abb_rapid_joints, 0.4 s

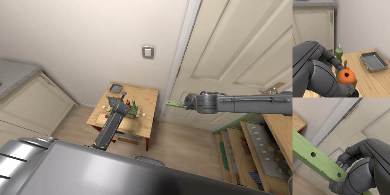R joints 103 46 -128 129 37 -64 103, 459 -154 1097, 0 0 -100, 100 -2 0, 23, tips 12 21 104, 20 57 105, 5 57 105, -8 36 47, -18 35 43. L joints -7 11 -10 115 -37 -78 117, 474 296 1010, 68 0 -73, 0 -100 0, 15, tips 13 -20 105, 13 -57 105, 6 -38 53, -8 -35 47, -18 -35 43. Torso joints 921. Base. Head 12 54. Camera 124 15 1581, 57 12 -81, 21 -98 0
T_ROB_R: MoveAbsJ [102.9,45.8,-127.8,128.8,36.9,-64.5,103.1], vmax, fine, tool0;
T_ROB_R: g_MoveTo 23.3;
T_ROB_R: Set_thumb [12.4,21.1,104.2];
T_ROB_R: Set_index [20.1,56.7,105.1];
T_ROB_R: Set_middle [5.3,57.3,105.1];
T_ROB_R: Set_ring [-8.2,36.3,46.8];
T_ROB_R: Set_little [-18.2,35.0,42.5];
T_ROB_L: MoveAbsJ [-6.9,11.0,-9.7,115.1,-37.0,-77.8,117.3], vmax, fine, tool0;
T_ROB_L: g_MoveTo 14.9;
T_ROB_L: Set_thumb [12.7,-19.8,104.6];
T_ROB_L: Set_index [12.8,-57.0,105.3];
T_ROB_L: Set_middle [5.6,-37.7,52.7];
T_ROB_L: Set_ring [-8.2,-35.5,47.1];
T_ROB_L: Set_little [-18.2,-34.9,42.9];
Set_torso [920.6];
Set_base [0.0,0.0,0.0];
Set_head [12.0,54.1];

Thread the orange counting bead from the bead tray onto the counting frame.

T_ROB_R: MoveAbsJ [102.9,45.8,-127.8,128.9,36.9,-64.6,103.1], vmax, fine, tool0;
T_ROB_R: g_MoveTo 8.4;
T_ROB_R: Set_thumb [13.6,36.3,100.2];
T_ROB_R: Set_index [19.0,48.1,102.9];
T_ROB_R: Set_middle [5.3,50.5,102.7];
T_ROB_R: Set_ring [-8.3,36.5,46.6];
T_ROB_R: Set_little [-17.9,35.0,42.6];
T_ROB_L: MoveAbsJ [-3.0,10.3,-9.4,110.6,-36.6,-76.8,116.9], vmax, fine, tool0;
T_ROB_L: g_MoveTo 0.4;
T_ROB_L: Set_thumb [13.4,-31.9,101.8];
T_ROB_L: Set_index [14.4,-45.0,102.3];
T_ROB_L: Set_middle [5.6,-37.2,53.4];
T_ROB_L: Set_ring [-8.3,-35.3,47.2];
T_ROB_L: Set_little [-17.7,-34.4,43.4];
Set_base [0.0,-0.1,0.0];
